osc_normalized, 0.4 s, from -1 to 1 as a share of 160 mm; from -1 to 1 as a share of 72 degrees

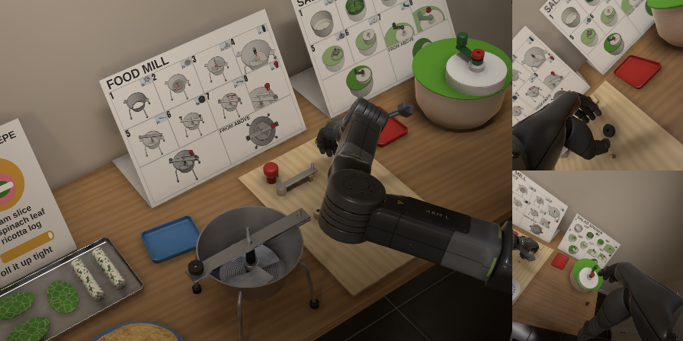R 436 -9 443, 0 0 -100, 100 0 0, 96, tips 15 -12 123, 21 106 124, 4 106 125, -13 107 122, -28 104 102. L 614 281 65, 0 0 -100, -100 3 0, 44, tips 15 -17 124, 21 -76 125, 4 -76 125, -12 -77 122, -28 -78 109. Base. Camera -566 945 1350, 67 -26 -70, -41 -91 -6

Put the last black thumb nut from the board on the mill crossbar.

[0.001, -0.002, 0.000, 0.000, 0.000, 0.000, -1.00, 0.000, 0.000, 0.000, 0.000, 0.000, 0.000, 0.000, 0.000, 0.000, 0.000, 0.000, 0.000, 0.000, 0.000, 0.000, -0.005, -0.002, -0.034, 0.000, 0.000, 0.000, 0.12, -0.001, -0.020, 0.000, 0.000, 0.000, 0.000, 0.000, 0.000, 0.000, 0.000, 0.007, 0.000, 0.000, 0.010, 0.005, 0.000, 0.000, 0.000]
